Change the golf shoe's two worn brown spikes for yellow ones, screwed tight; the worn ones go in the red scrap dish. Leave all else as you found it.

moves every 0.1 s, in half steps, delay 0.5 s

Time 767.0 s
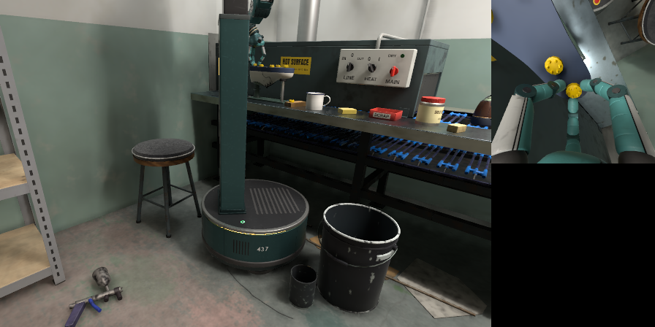C521 R513502687500600500404500529029t500477651i519511652m480511652e515437629

R501498498503392500500t500499500i502501500
R502500497500390500500
R501502498500390500500t500500501i499499501m501499501
R501502498500392500500t500503501i497498501m503498501
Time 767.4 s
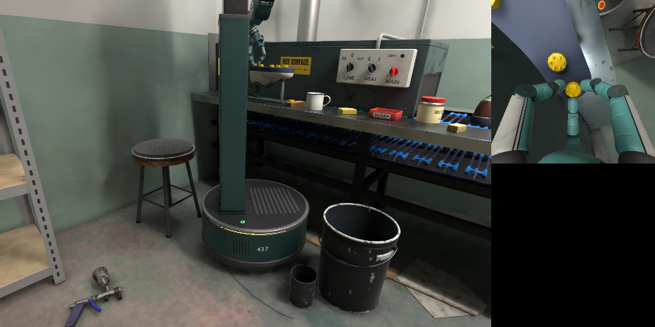C521 R513501687499600500400499507029t500477651i519511652m480511652e515440627

R501504498501400498500
R502502501503436500500t500501500i497498499m503498499
R502502501502482501500t500505498i493496497m507496497
R500500500499540502500t500508496i489494494m511494494
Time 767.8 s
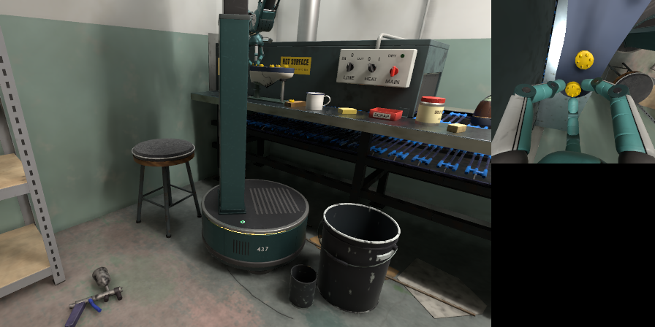C521 R513501687500600500426499433031t500477651i521512652m480512652e519453615

R500500500497586500500i489494494m511494494
R500500500500606500500i490494495
R500498500501610498500m510494495
R500498500500610497500
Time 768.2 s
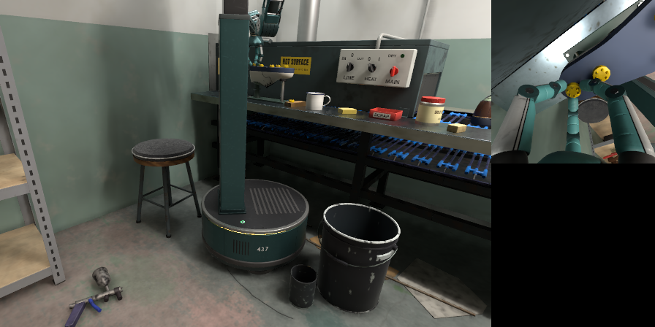C521 R513501687500600501474501403025t500479652i518510653m482510653e524460608

R500498500498610499500t500505498i492496496m508496496
R500498500500608500500t500502499i497498499m503498499
R500498500500594500500t500499500i501500500m499500500
R500496500500520500500t500499500i501501500m499501500
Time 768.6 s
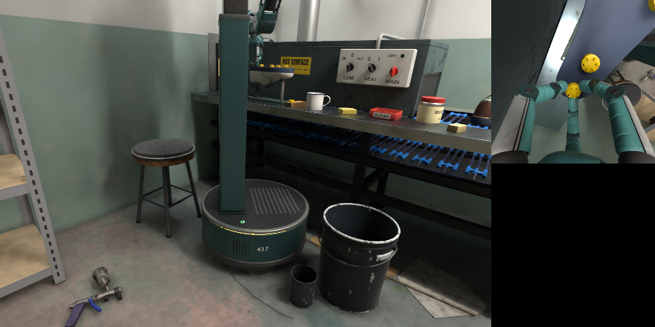C521 R513502687499600500424500435022t500481651i517510652m483510652e520456612

R500496500500440500500t500498500i501501500m498501500
R498498499500398500500i501500500
R501498498500390500500
R501498498502390501500i501501500m499501500
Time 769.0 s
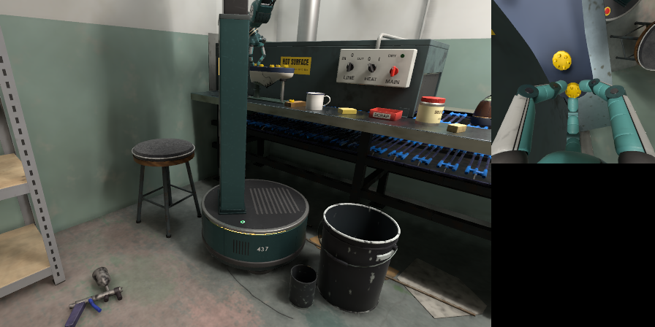C521 R513502687500600500400500500023t500480651i517510652m483510652e516444624

R501500498502392501500t500501501i498499500m502499500
R503504500501392498500t500499500i498499499
R503504500501398498500t500503499i493496498m506497498
R500502500502436501500t500501500i500500501m499500500
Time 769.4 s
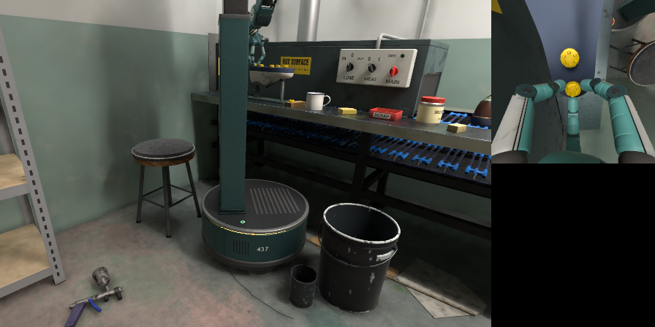C521 R513501687500600500405500468028t500478652i519511652m481511652e516447621

R502502501502484501500t500503500i496498499m503498499
R502502501500540500500t500505498i492495496m507496496
R500502500498584499500t500506498i491495495m509495496
R500500500498606499500t500504498i494497497m507496497
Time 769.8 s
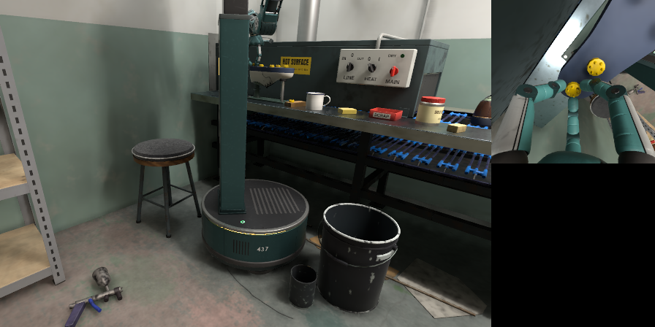C521 R513501687500600500449500414027t500478652i519511652m482510652e522458610

R500500500500610500500t500504498i493496497m508496497
R500500500500610500500t500505498i492496496m509495496
R500500500500610500500t500504498i494496497m507496497
R499500502498610499500t500501499i498499499m502499499
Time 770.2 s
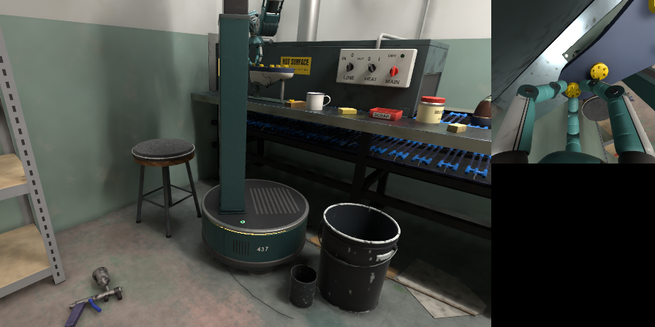C521 R513502687500600500463500407024t500480652i517510652m483510652e523459608

R502498501498602499500t500499500i501500500m499500500
R503498500500564500500t500499500i501501500m499501500
R503498500500524500500t500498500i502501500m498501500
hold
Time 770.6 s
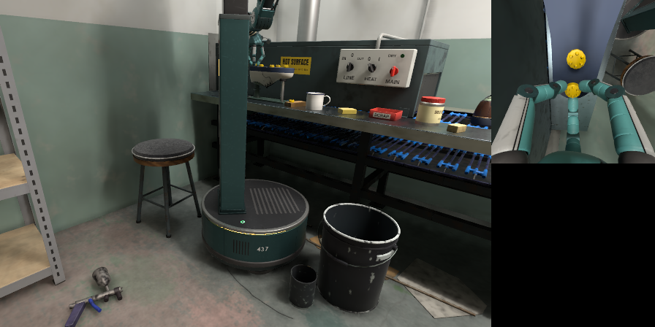C521 R513502687499600500408499461023t500480651i517510652m483510652e517451617

Rt500499500
R499500502500492500500
R499500502500454500500i501501500m499501500
R497500500500414500500t500499500
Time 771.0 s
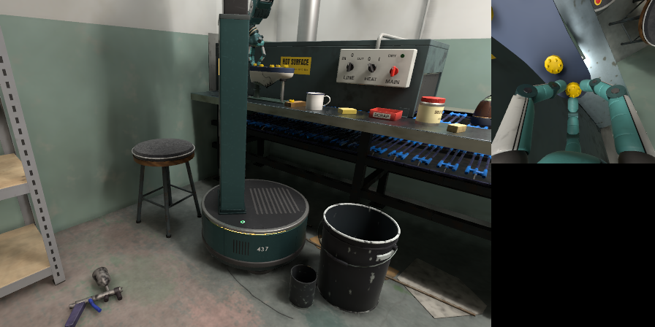C521 R513502687500600500404500529026t500479651i519511652m482511652e515438629

R500498497500394500500t500499501
R500496497500390500500t500499501i501501500
R501500498500390500500t500499501m499501501
R501502498500392500500t500502501i499499501m501499501
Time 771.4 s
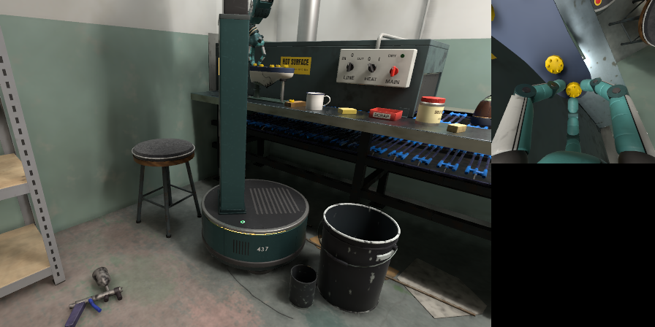C521 R513501687500600500403500523029t500477651i519511652m481511652e515437629

R503504500502392501500t500505500i497498500m503498500
R503504500502398501500i496498500m504498500
R501502498503436500500t500503498i496498498m504497498
R500500500501484498500t500506498i493496497m508496497
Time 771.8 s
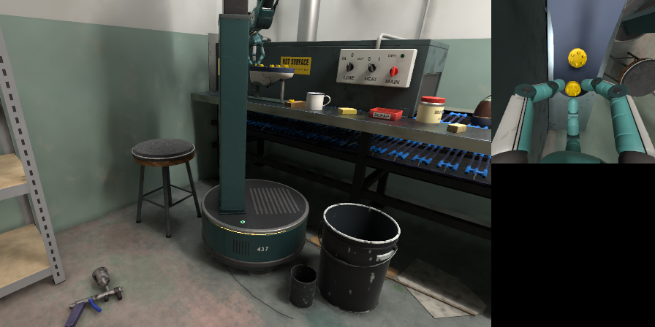C521 R512501687500600499414499449031t500476652i521512652m480512652e517451618

R500500500500542500500t500508496i490494495m511494494
R500500500499586502500t500508497m510494495
R500500500500606500500
R500500500498610499500
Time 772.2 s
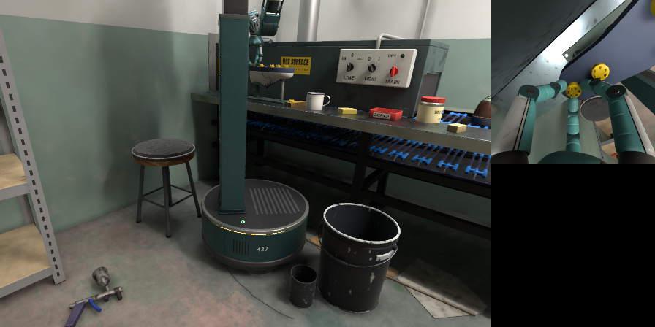C521 R513502687500600500471500404025t500480652i518511652m482511653e523459609

R498500499498610499500
R500498500498610499500t500505498i493496497m507496497
R500498500500608500500t500502499i498499499m502499499
R500498500500594500500t500499500i501500500m499500500
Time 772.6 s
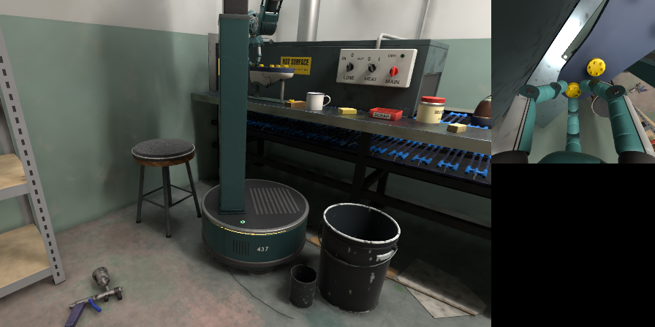C521 R513502687499600500438499421022t500481652i517510651m483510652e522458610

R500498500500520500500t500499500i501501500m499501500
R500496500500440500500t500498500i501501500m499501500
R498496499500398500500i501501500m498501500
R501496498501390498500
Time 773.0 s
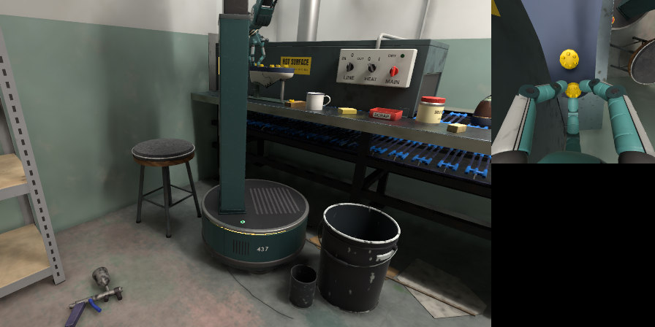C521 R513502687499600500400499490023t500481652i517510652m483510652e516447621

R501500498501390498500
R501502498500392500500t500502501i499499501m501499501
R500504500500392500500t500501500i498499500m501499500
R502504501500398500500t500505498i494496497m506496497
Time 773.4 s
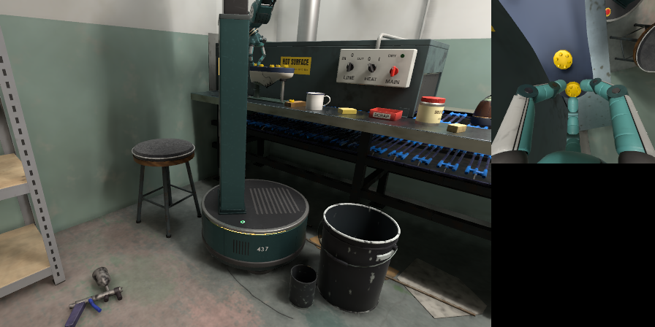C521 R513501687499600500401499488027t500478652i519511652m482511652e516444624

R503502500502436501500t500508496i489494495m510494495
R501500498502484501500t500508497m510494496
R500500500500540500500t500506498i492495497m507496497
R500500500498586499500i493496497
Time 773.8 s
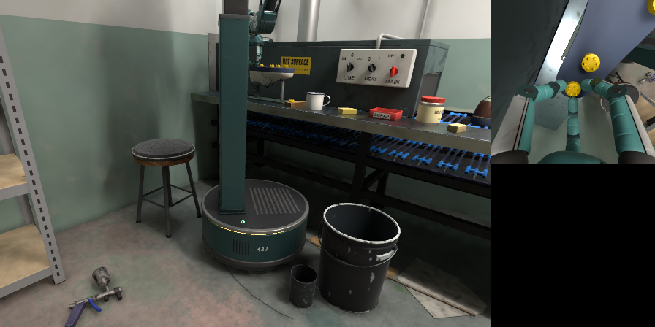C521 R513501687500600500440499420028t500479653i519511653m481511652e520456612

R500500500500606500500m507496497
R500500500500610500500t500507497i491495496m508495496
R500500500498610499500m509495496
R500500500498608499500t500505498i493496497m507496497
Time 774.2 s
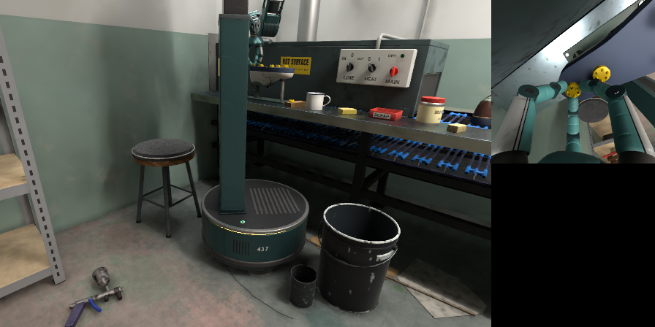C521 R513502687500600500470500405023t500480652i517510651m483510651e524460608

R500500500500608500500t500502499i498499499m502499499
R500498500501602498500t500499500i501500500m499500500
R501498498498564499500t500499500i501501500m499501500
R501498498498524499500t500498500i502501500m498501500
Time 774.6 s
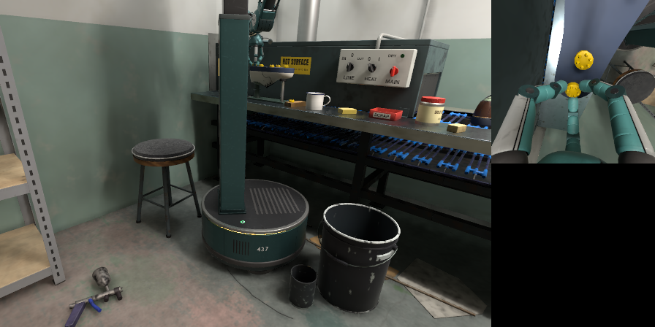C521 R513502687499600500412499452023t500480652i517510652m483510651e519453615

R500500500t500498500
hold
hold
Rt500499500i501501500m499501500
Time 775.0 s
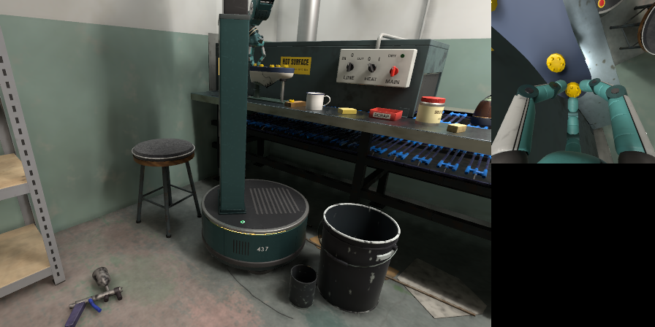C521 R513502687500600500403500524025t500479652i518511652m482510652e515440627

Rt500499500
Rm498501501
R499500502t500499501
hold
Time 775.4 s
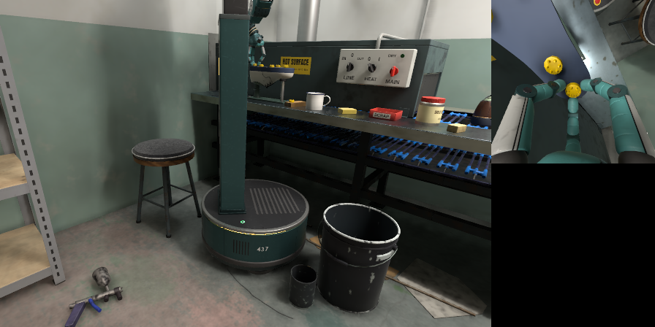C521 R513502687500600500404500529029t500477652i520511652m481511652e515437629

Rt500499500
Ri501500501
hold
R500500500500476500500
R500498500502434501500
R500498497500402503500
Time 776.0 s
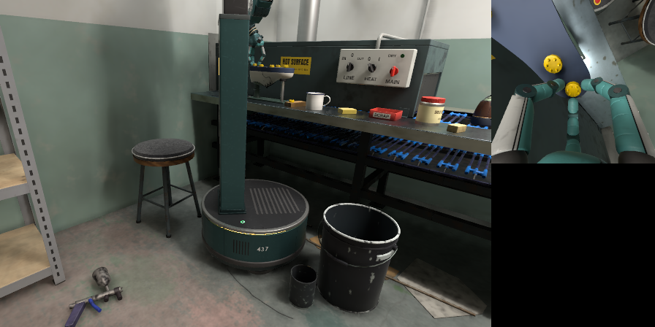C521 R513502687500600500404500529032t500475652i521512652m479512652e515436630

R501498496500392500500
R501498498501390498500
R501500498501392498500
R501502498500392500500t500504500i495497500m504498500
R501504498500392500500
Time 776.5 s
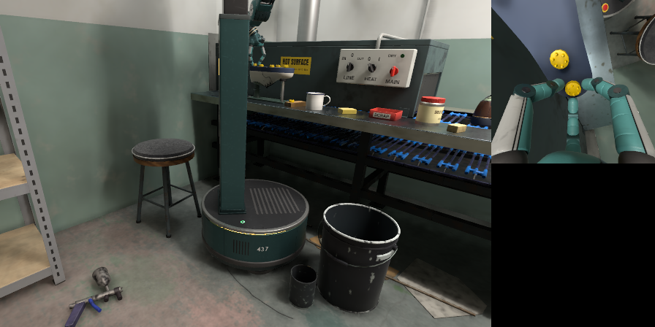C521 R512502688500600500400500507033t500475652i522512653m479512652e515441626

R503502500502416501500t500504500
R504500501503458500500t500502499i496498497m503498498
R500502500500512500500t500504498i492495496m506496497
R500502500499566502500
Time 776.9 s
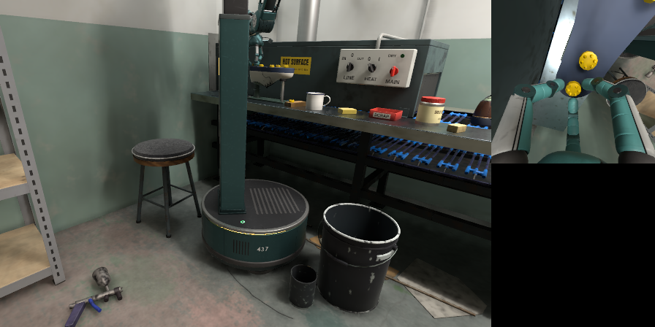C521 R512501687500600500433500426033t500475652i521512653m479512652e519455613

R500500500500598500500
R500500500498608499500t500504498m506496497
R499500502498610499500i492495496m507496496
R499500502498610499500t500505498i491495495m508495496
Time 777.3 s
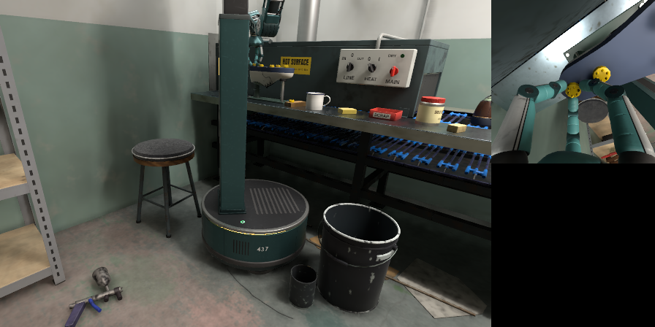C521 R513502687500600500474500403025t500479652i518510652m482510652e524460608

R500498500498610499500t500503499i495497498m504498498
R500498500500610500500t500500501i500500501m500500501
R500498500498562499500t500499500i501501500m499501500
R500496500498476499500t500498500i501501500m498501500
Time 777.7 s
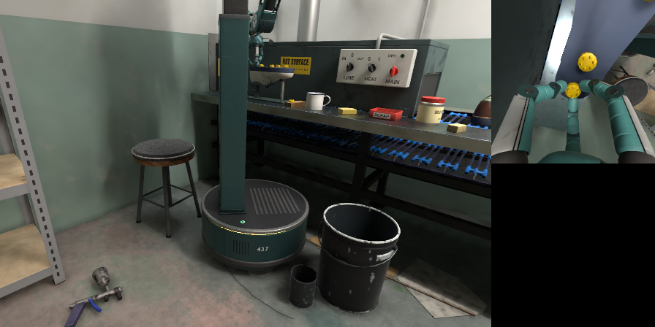C521 R513502687499600500418499443023t500480651i517510652m483510652e519455613

R500496500500414500500i501501499
R500496497500394500500m498501500
R501498498500390500500
R501502498500390500500i502501500
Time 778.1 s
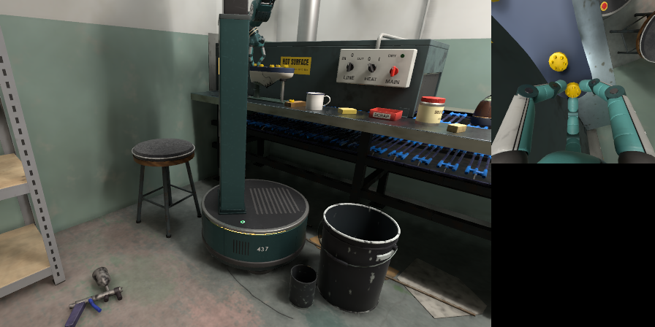C521 R513502687499600501401499516025t500479652i518510653m482510652e516442625

R501504498502390501500t500501501i500500501m500500501
R501504498502392501500t500502500i496498499m503498499
R503502500503416500500t500501500i499499500m501500500
R503500500501458498500t500501500i499499500m501500500
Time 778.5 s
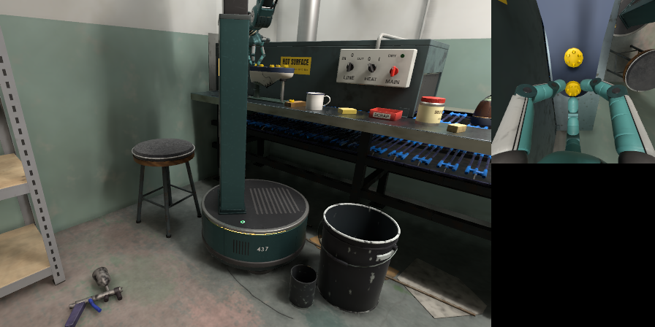C521 R512501687500600500409499459028t500477652i519511652m481511652e517449619

R500500500500512500500t500504499i495497498m504498499
R500502500500566500500t500506498i492496497m507496497
R500502500500600500500
R500500500500610500500t500506498i492496497m507496497
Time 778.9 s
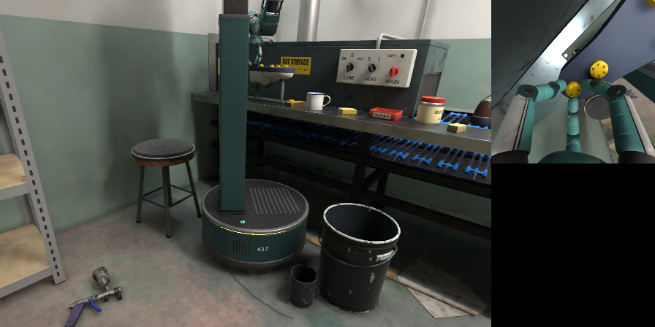C521 R512502687499600499458499409028t500478652i519511652m481511652e523458609

R499500502498610499500i492495496m508495497
R499500502498608499500t500507497i491495495m509495496
R499500502500608500500t500504498i495497498m504498498
R499500502500610500500t500499500i500500501m499500500
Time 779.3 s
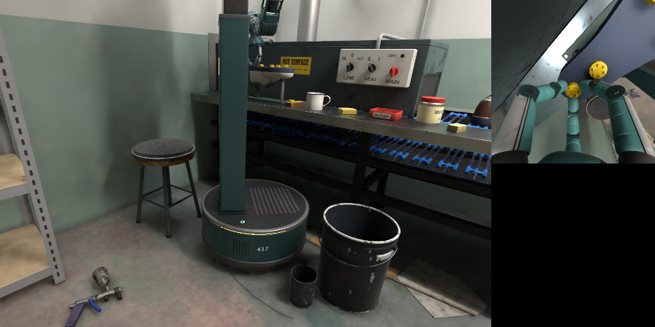C521 R513502687500600500447500415023t500480652i517510652m483510651e522458609

R500498500498586499500i501500500m499501500
R500498500498542499500t500499500i501501500m498501500
Rt500498500i502501499m498501500
Rm498501500
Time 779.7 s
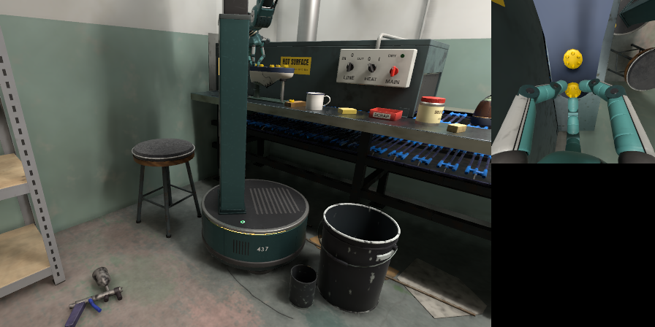C521 R513502687500600500402500480023t500481652i517510652m483510651e517449619

Rm499500500
Rt500499500i501501500m499500500
R500500500500494500500t500498500i501501501m499501501
R500500500500456503500
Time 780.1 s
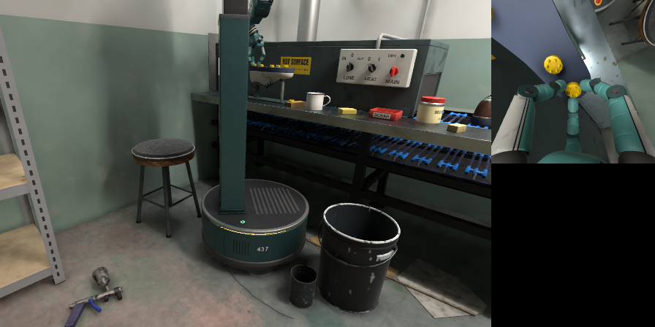C521 R513502687501600500404501528027t500479652i519511652m481511651e515437629

R500498500500416503500
R501498498500396500500
R501498498501390498500
R501500498501390498500
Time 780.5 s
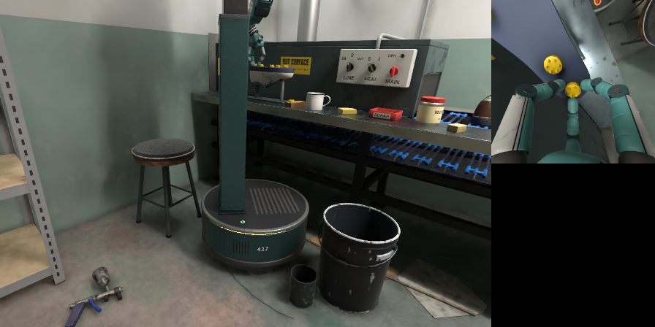C521 R513502687500600500404500528030t500477652i520512652m480511652e515437629

R501502498500392500500t500502500i497498500m502499500
R501502498500392500500t500504500i496498500m504498500
R503504500502398501500t500504500
R503502500503436500500t500501500i497498499m503499499
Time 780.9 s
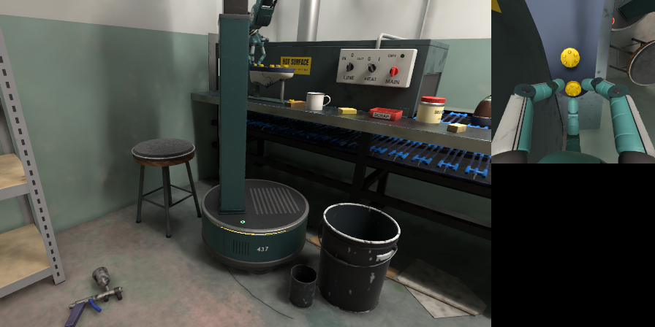C521 R513501687499600500402499478032t500475652i521512653m479512652e516447621

R503500500502484501500t500503498i493496496m505497497
R500500500500542500500t500505497i490494495m509495495
R500500500498586499500t500504498i493496497m506496497
R499500502500606500500
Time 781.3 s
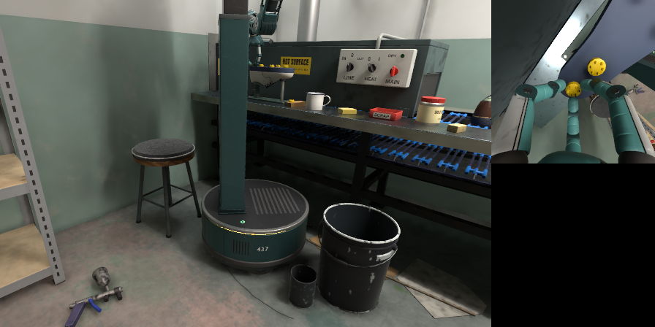C521 R513502687500600499457499410027t500478652i519511653m481511653e522457610

R499498502500610500500i493496497m507496497
R499498502498610499500t500504498i491495496m508495496
R499498502498610499500t500504499i493496497m507496497
R499498502498610499500t500501500i498499499m502499499
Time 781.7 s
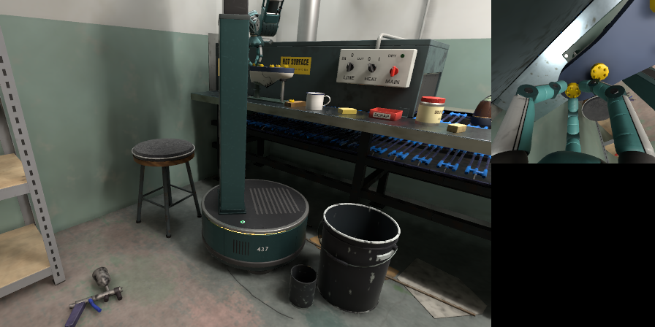C521 R513502687499600500463500407023t500480651i517510652m483510652e523459608

R502498501498596499500t500499500i501500500m499500500
R502496501500522500500t500499500i501501500m498501500
R500496500500440500500t500498500i501501500m498501500
R500498497500398500500
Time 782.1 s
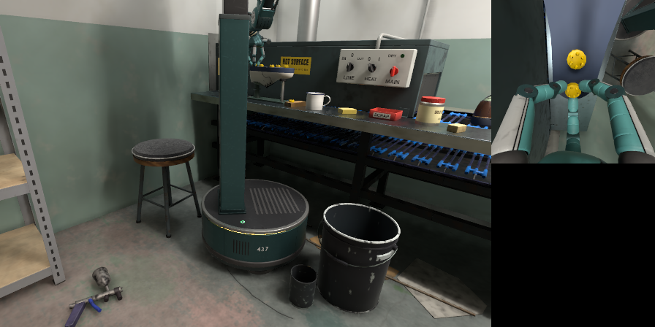C521 R513502687499600500405499470023t500480651i517510652m483510651e517451618

R501496496500392500500
R501498498500392500500t500501499
R501502498500392500500t500501501i498499500m501500501
R501504498501390498500t500502501m502499501
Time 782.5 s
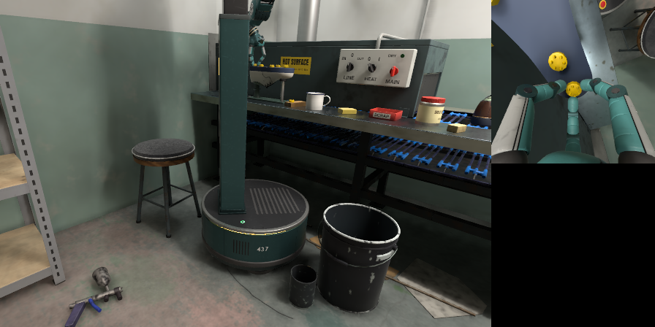C521 R513502687499600501400499507027t500479651i519511653m482510651e515441626

R501504498503398500500t500502501i498499500
R502502501503436500500t500501499i496498498m503498498
R502502501500484500500t500504498i492495497m506496497
R500502500499540502500t500505498i491495496m508495496
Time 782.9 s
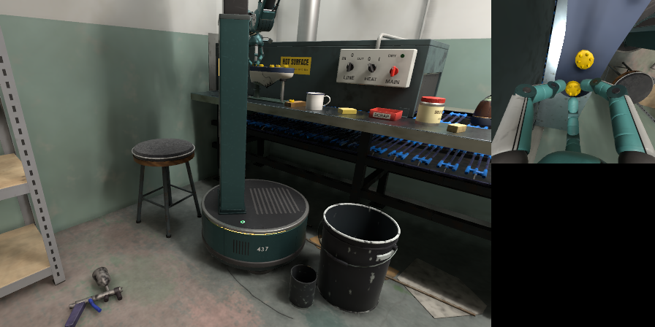C521 R513501687499600500419499441028t500478651i519511652m481511652e519453615

R500500500499586502500t500503498i493496497m506497497
R500500500498606499500
R500500500498610499500t500504499i493496497m506496497
R499500502498610499500t500505498i492495496m508495496
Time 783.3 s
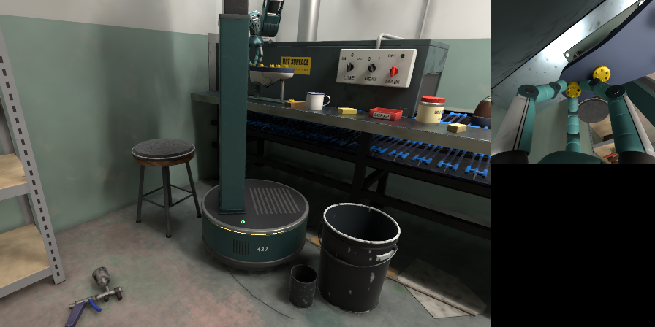C521 R513502687500600500474500403025t500479652i518510652m482510652e524460608

R499498502498610499500t500504499i493496497m506496497
R500498500500610497500t500501499i498499499m502499499
R502498501501602498500t500499500i501500500m499500500
R502498501500564500500t500498500i501501500m499501500
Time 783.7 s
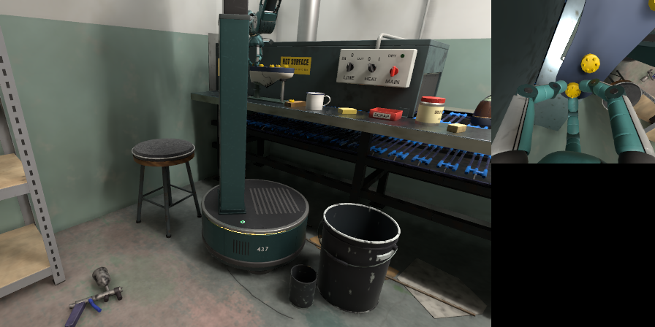C521 R513502687499600500431499428023t500480651i517510652m483510652e520456612

R502498501500524500500i501501500m499501500
hold
Rt500501500
R500500500500492500500
